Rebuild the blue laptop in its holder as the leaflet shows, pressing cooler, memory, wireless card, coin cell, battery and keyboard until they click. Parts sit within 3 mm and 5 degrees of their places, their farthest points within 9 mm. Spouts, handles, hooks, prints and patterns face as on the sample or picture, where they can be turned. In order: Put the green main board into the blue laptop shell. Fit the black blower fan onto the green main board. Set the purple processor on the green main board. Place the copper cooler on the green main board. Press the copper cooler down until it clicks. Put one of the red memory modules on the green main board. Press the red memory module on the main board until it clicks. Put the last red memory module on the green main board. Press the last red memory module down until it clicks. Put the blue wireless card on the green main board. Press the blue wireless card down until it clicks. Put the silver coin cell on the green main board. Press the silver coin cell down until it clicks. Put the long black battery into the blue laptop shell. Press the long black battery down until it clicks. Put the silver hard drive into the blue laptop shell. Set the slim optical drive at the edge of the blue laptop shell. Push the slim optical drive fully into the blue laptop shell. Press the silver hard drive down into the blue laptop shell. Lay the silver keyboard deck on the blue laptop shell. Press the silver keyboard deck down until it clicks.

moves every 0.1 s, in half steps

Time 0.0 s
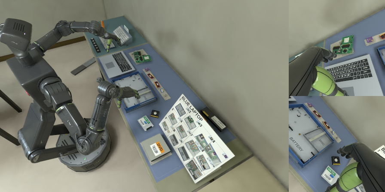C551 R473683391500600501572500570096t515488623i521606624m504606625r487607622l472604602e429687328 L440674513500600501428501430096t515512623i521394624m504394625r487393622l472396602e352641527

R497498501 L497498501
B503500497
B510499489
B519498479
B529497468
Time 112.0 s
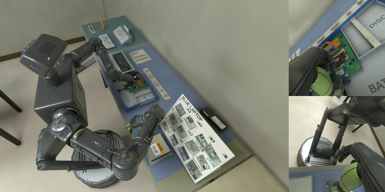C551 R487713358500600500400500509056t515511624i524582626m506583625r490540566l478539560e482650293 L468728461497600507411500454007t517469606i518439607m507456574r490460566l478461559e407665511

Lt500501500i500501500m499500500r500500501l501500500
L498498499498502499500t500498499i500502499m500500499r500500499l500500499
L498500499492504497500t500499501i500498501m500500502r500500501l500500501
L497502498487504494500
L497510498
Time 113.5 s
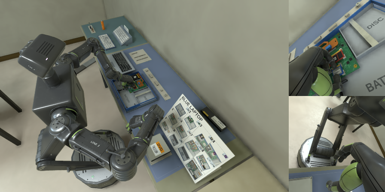C551 R487713357500600500400500509056t515511624i524582626m506583625r490540566l478539560e482650293 L468730460503600500410503456005t516467604i518438605m506456570r490460562l479461556e402667512

L499510502t501498501i500502502r500500498l500500498
L499496502t501500501i500500502m500501500r500499500l500500499
L499484502t501504502i499497502m500500503r500500502l500500502
L497482501t500506501i499494501m500500505r500500504l500501503
Lm500499505r500499503
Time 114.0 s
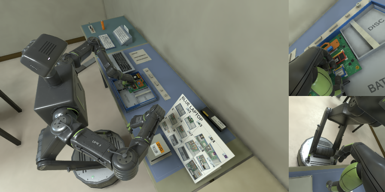C551 R488713358500600500400500509056t515511624i524582626m506583625r490540566l478539560e482650293 L468728460500600500410500456011t517472607i517434607m506457572r490460564l479461557e402665512

Lt500503500r500500502l500500502
Lm500500501r500500502
L500496500l500500502
L500492500
L498486499
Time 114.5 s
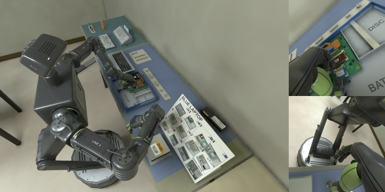C551 R487713358500600500400500509056t515511624i524582626m506583625r490540566l478539560e482650293 L468727460500600500410500456014t517474606i517433607m506456574r490459566l478461560e402665512

L498480499
L501476498t500501500
L514468497
L532460492
L563466484
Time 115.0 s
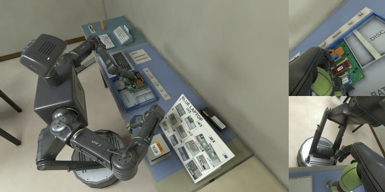C551 R487713358500600500400500509056t515511624i524582626m506583625r490540566l478539560e482650293 L473719459500600500410500456015t517474606i517433607m506457574r490459566l478461560e405662512

L588482479
L601492478
L605498476
L604498478
L604498478
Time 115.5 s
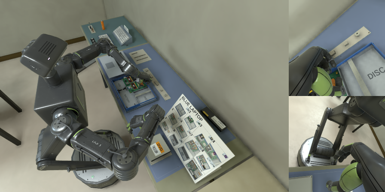C551 R487713358500600500400500509056t515511624i524582626m506583625r490540566l478539560e482650293 L501717453499600500410499456015t517474606i517433607m506457574r490459566l478461560e425661501

L604498478
L604498478
L604500478
L603502479
L593514480
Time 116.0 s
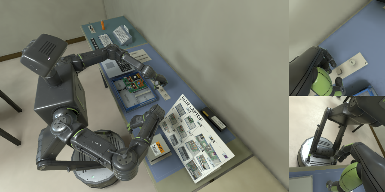C551 R487713357500600500400500509056t515511624i524582626m506583625r490540566l478539560e482649293 L530718447499600500410499456015t517474606i517433607m506457574r490459566l478461560e443662483

L575528485
L546542492
L517544499
L501528503
L498508503499500497500
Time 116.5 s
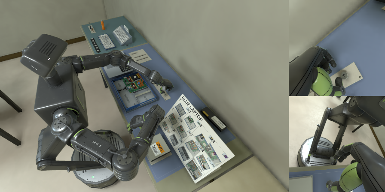C551 R487713357500600500400500509056t515511624i524582626m506583625r490540566l478539560e482649293 L539727445499600500410500456015t517474606i517433607m506457574r490459566l478461560e449667472

hold
hold
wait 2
L496500502
hold
L496498502
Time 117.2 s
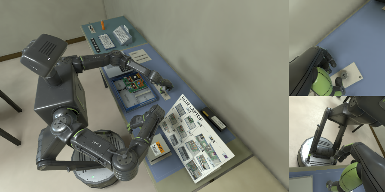C551 R487713357500600500400500509056t515511624i524582626m506583625r490540566l478539560e482649293 L538727445500600500410500456015t517474606i517433607m506457574r490459566l478461560e449667472

hold
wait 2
L496514499500502500500
L492532497500504500500
L492534497
L496522499
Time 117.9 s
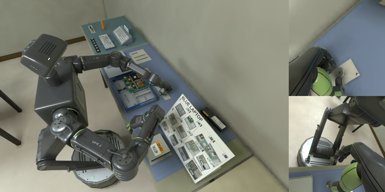C551 R487713357500600500400500509056t515511624i524582626m506583625r490540566l478539560e482649293 L538733444500600500410500457015t517474606i517433607m506457574r490459566l478461560e448670472

L497510501
hold
hold
Lt500495500i500504500
hold
Li500505501
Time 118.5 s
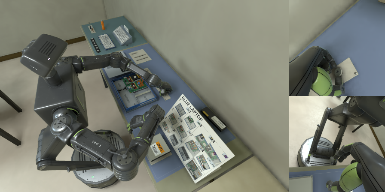C551 R487713357500600500400500509056t515511624i524582626m506583625r490540566l478539560e482649293 L538734444500600500410500457010t517471607i518435607m506457574r490459566l478461560e448671471

Lt500498500i500505501
Lt500498500i500505500
Lt500498500i501506500
Lt500501499i500502498l501500499
Lt501499498i501502498m500500497r500500497l501499498
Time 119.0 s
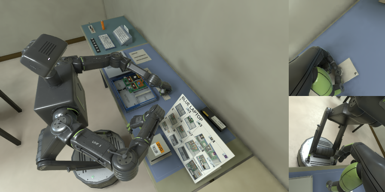C551 R487713357500600500400500509056t515511624i524582626m506583625r490540566l478539560e482649293 L538734444500600500410500457006t517470607i518440609m507457574r490459566l479461560e448671471

Ll501500497
Lt501496499i501503500m500500497r500500497
Lt500497499i500504499m500500497r500500497l500500498
Lm500500497l500499498
Lm500500497r500499497
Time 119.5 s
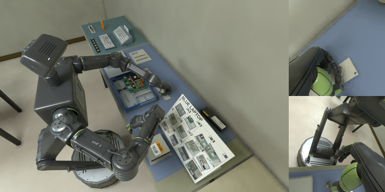C551 R487713357500600500400500509056t515511624i524582626m506583625r490540566l478539560e482649293 L538734444500600500410500457006t518469606i518440608m507456569r490459561l479461556e448671471

Ll500499498
L499492502i501505498m500499498
L499484502
L497478501
L494474501
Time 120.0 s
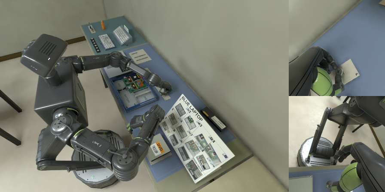C551 R487713357500600500400500509056t515511624i524582626m506583625r490540566l478539560e482649293 L538732444500600500410500457006t518469607i518440609m507456566r491459560l479460554e449670472

L489460505
L479446510
L447454522500502500500
L416472536
L402488543
